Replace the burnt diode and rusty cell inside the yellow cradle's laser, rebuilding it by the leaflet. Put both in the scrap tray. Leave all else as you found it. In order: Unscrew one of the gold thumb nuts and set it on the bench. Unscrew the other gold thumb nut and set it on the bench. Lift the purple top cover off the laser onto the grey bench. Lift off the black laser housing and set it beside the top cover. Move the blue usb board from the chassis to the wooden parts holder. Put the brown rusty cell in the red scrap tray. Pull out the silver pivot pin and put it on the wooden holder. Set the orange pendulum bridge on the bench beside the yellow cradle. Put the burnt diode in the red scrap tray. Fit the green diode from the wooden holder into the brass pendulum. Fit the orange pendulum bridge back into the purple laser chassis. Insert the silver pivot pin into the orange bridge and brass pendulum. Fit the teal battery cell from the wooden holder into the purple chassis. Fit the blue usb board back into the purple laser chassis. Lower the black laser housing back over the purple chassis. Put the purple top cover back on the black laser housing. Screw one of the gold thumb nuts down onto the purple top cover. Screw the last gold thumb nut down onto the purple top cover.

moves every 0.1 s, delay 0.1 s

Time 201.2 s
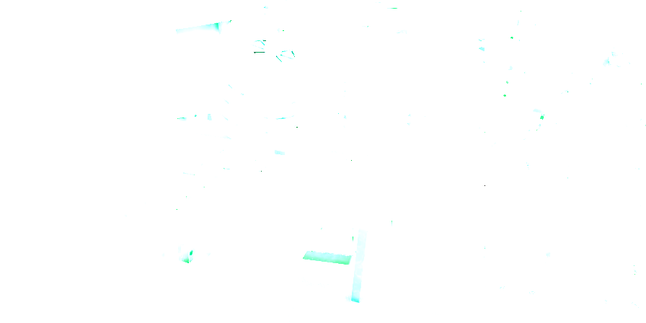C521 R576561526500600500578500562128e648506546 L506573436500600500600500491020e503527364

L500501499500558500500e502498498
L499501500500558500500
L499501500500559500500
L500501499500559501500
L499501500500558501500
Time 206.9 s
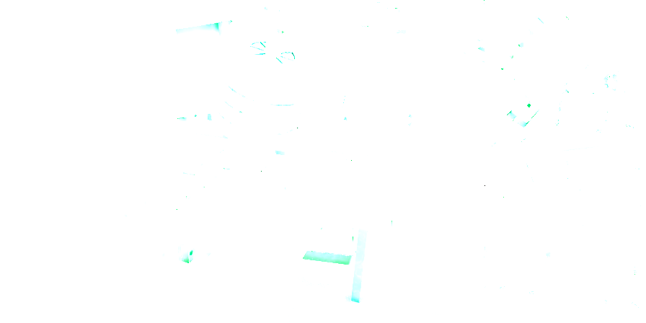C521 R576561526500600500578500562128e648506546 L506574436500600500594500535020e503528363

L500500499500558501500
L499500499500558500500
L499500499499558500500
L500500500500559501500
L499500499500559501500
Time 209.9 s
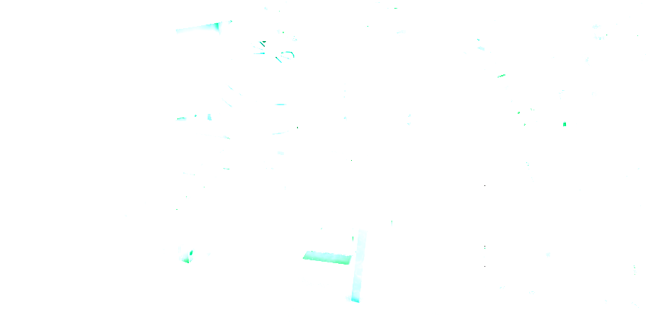C521 R576561526500600500578500562128e648506546 L506574436500600500589500454028e503528364

L500500500500442500500e501498499
L500500500500442500500
L500500500500442500500
L500500500500442500500
L500500500500442500500
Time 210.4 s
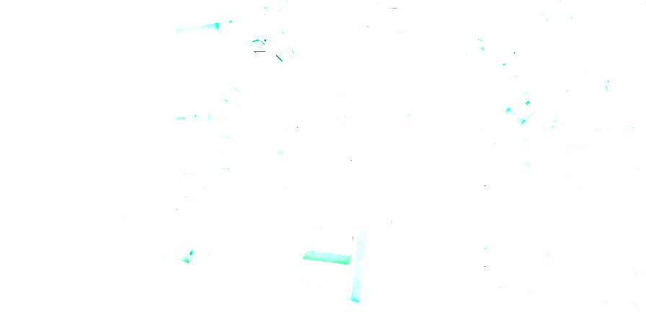C521 R576561526500600500578500562128e648506546 L506574436500600500580500560028e503527364

L500500500500442500500
L500500500500441500500e501498499
L500500500501441500500
L500500500501442500500
L500500500500442500500
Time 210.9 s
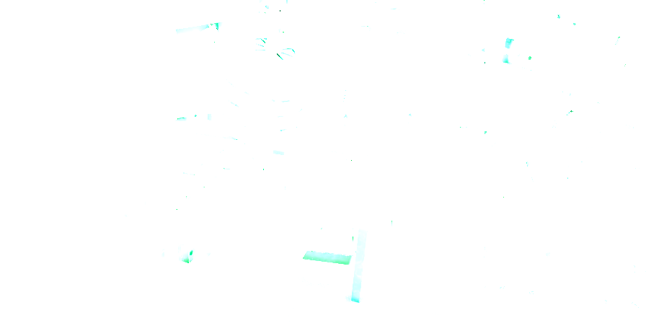C521 R576561526500600500578500562128e648506545 L506574436499600500481500598028e503527364

L500500500500442500500
L500500500500446500484
L500500499500466500500
L500500500501488500500
hold
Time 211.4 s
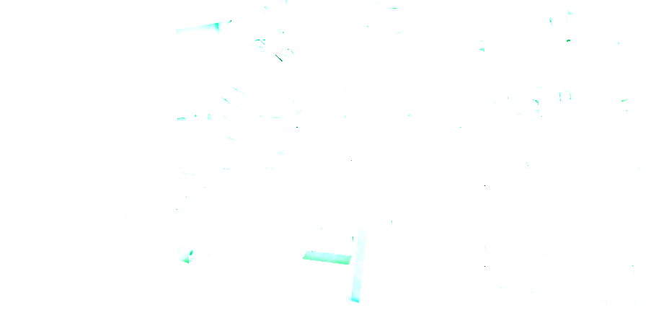C521 R576561526500600500578500562128e648506545 L506574436500600500413500549023e503527364

L500500500500500500500
hold
hold
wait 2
L500500500500525500500e501498499
L500500500500550500500
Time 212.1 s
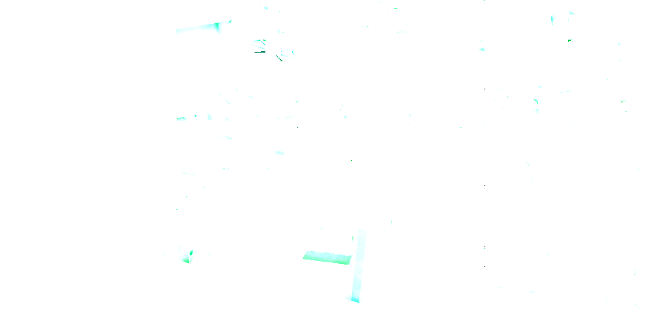C521 R576561526500600500578500562128e648506545 L506574436500600500413500549020e503527364

L500500500500557500500
L501500500500558500500
L501500500500559500500
L500500500500559500500
L500500500499558500500e501496500
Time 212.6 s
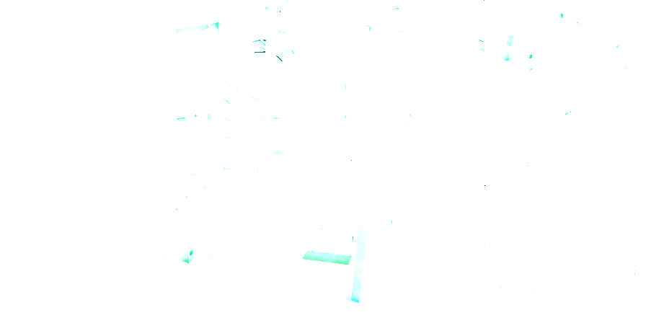C521 R576561526500600500578500562128e648506545 L506574436499600500499500600020e503527363

L500500499499558500500
L500500499500558500500
L500500499499558500500
L500500499499559500500
L500500499499559500500
